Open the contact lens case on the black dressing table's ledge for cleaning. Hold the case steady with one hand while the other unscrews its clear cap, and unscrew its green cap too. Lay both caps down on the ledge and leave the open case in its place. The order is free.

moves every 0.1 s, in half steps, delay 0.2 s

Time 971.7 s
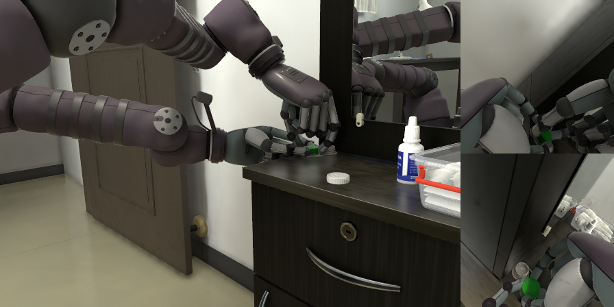C512 R535538431513597518581500441012t514522639i517560640m507538566r491536557l477536552e463486350 L534540432584513448448499415011t515477639i515439640m507463565r490463557l477465552e387515412

Rt505533489i503470486
R499500499t505537486i503466482
Rt506541484i502462479
Rt506545480i504459475
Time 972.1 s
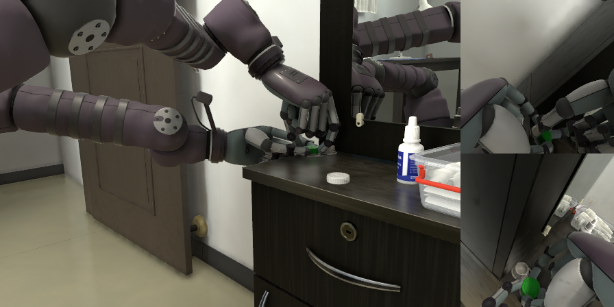C512 R535538431513597518581500441012t515522639i518560640m507538565r491536557l477536551e463486350 L534540432584513448448500415011t515477639i515439640m507463565r490463557l477465552e387515412

Ri505459476
hold
Rt507544481
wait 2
L499498504
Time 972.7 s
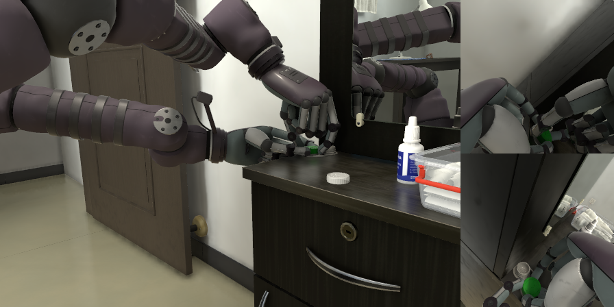C512 R535538431513597519581500442011t515524639i515561640m507538565r491536557l477536551e463486350 L534540432584513448447500415011t515477639i515439640m507463565r490463557l477465552e387515412

R501500499 L499498507
L500498508
L499498510
R501502499 L499498510
L501500511
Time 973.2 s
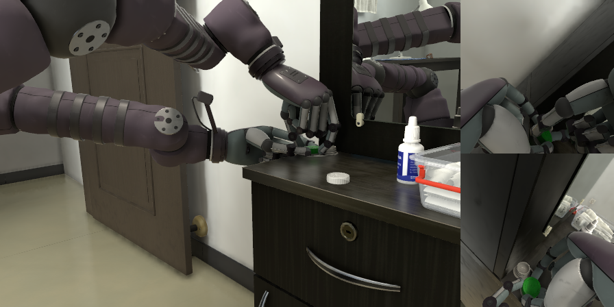C512 R535538431514597519581500442011t515524639i515561640m507538565r491536557l477536551e463486350 L534540432584513448447499415011t515477639i515440640m507463565r490463557l477465552e387516412

hold
L499498510t505461485i505534482
hold
Li505532483
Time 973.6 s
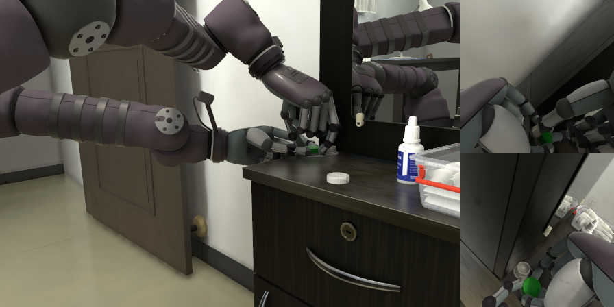C512 R535538431514597519581500442011t515524639i515561640m507538565r491536557l477536551e463486351 L535540433584513447447499415012t515479639i515441640m507463565r490463557l477465552e388517412

hold
hold
hold
L500500508
L503498508
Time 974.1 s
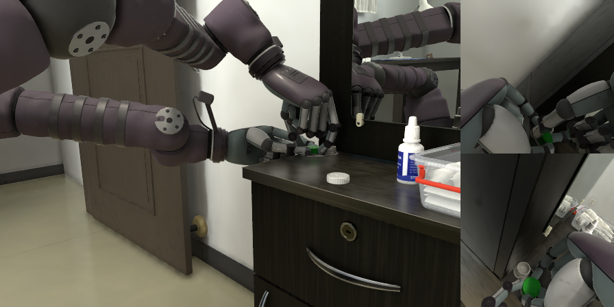C512 R535538431514597519581500442011t517524639i515561640m507538565r491536557l477536551e463486351 L534540433584513447447500415012t516479639i514442640m507463565r490463557l477465552e387517412

hold
R500502500 L503498511
L503498511t503459485i505529485
L505498513
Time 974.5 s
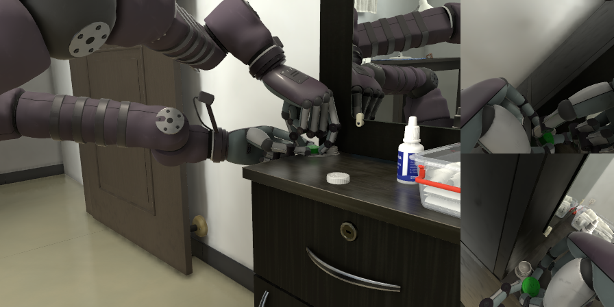C512 R536538431514597519581500442011t518524639i515561639m507538565r491536557l477536551e463486351 L535540433584513447447499415012t516480639i514443639m507463565r490463557l477465552e388518412

L505498510
Rt500543481 L505498510
Li503531482
hold
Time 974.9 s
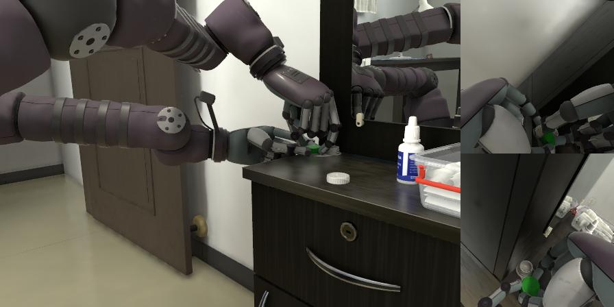C512 R536538431514597518581500441011t521524639i515561639m507538565r491536557l477536551e463487351 L535540434584513447446499416013t516481639i517445639m507463565r490463557l477465552e388520412

hold
Rt499543481i507458476
hold
hold
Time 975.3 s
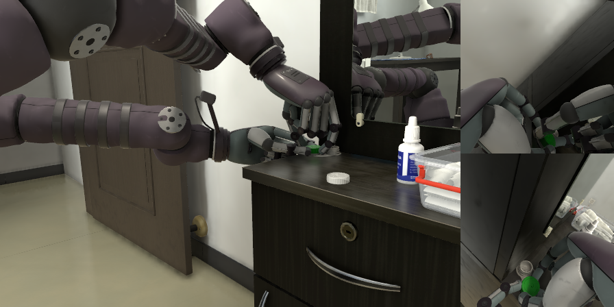C512 R536538431514597518581500441011t520524639i514561639m507538565r491536557l477536551e463487351 L535540434584513447446499416013t516483640i516446639m507463565r490463557l477465552e388521411

Rt498543482 L503498503501494499500t503452482i505534479
R499502501 L503498503501490499500t504451481i506535478
R500502503 L504498501501488499500t504450481
R499502504 L504498501500486500500
R499502504t498542482i507458476 L506498497500488500500
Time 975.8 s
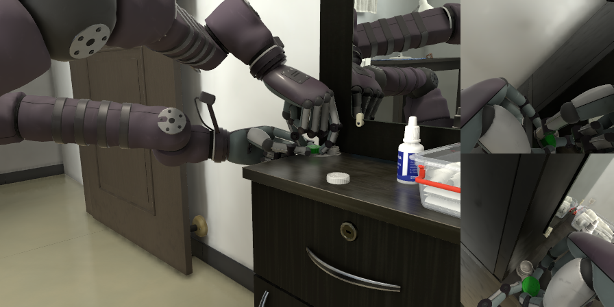C512 R536538431514597518581500441010t519524639i514561639m507538565r491536557l477536551e463487352 L535540435585513449449500414012t516483640i516449638m507463565r490463557l477465552e388519411

R500502506 L506498497500488500500
R500502506 L508498497500488500500
R499502507 L508498497501488499500
L508498497501490499500
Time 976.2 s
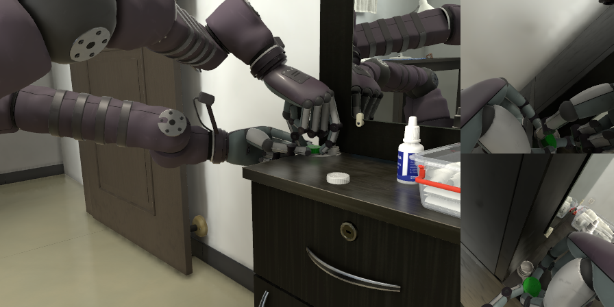C512 R536538432514597518581500441010t517524639i514562639m507538565r491536557l477536551e463487352 L535540435587513453452499412012t516483640i515449638m507463565r490463557l477465552e389515409

hold
L508498500500494500500
hold
hold
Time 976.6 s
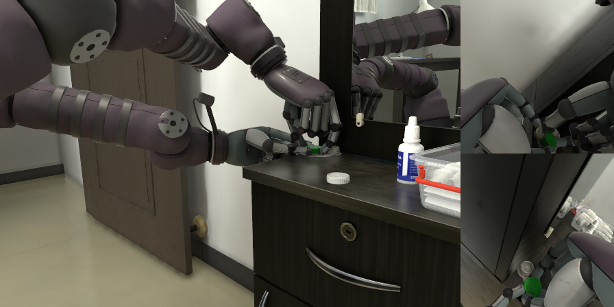C512 R536538432514597518580499440010t516525639i514562639m507538565r491536557l477536551e463488353 L535540434589513456455500411013t516484640i515449638m507463565r490463557l477465552e390512407

hold
Rt501540483
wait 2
R499502504t499534487i506463482 L508498500500498500500t503455484i505526484
R497500503t498530490i505467485 L506498500500502500500t501472494i504519490
R497500500t498526491i505470487 L506498500500504500500t500489498i501507497
Rt497524493i504473489 L503496500501504499500t500499500i498500500
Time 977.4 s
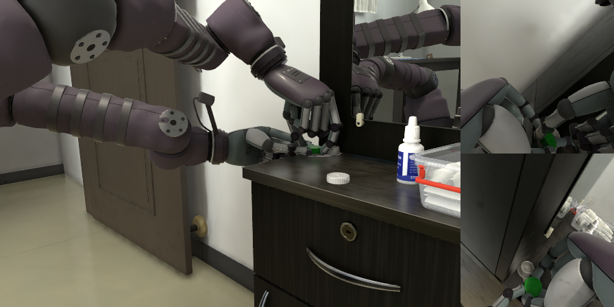C512 R536538432514597518580499440010t516525639i514562639m507538565r491536557l477536551e463488353 L535540434589513456455499411013t516484640i515449638m507463565r490463557l477465552e390512406

R496498502t498523493i502475490 L501498496501506499500t501484498i492493502m500502514r501504512l501503510
R496498502t497522494i500477491 L497500497500506500500t503474496i498501500m500502511r501504509l501503508
Rt499522494 Lt502467493i501511495m500501505r500501504l501501503
Rt499521495i502478492 Li502516493m500500496r500499497l500499497
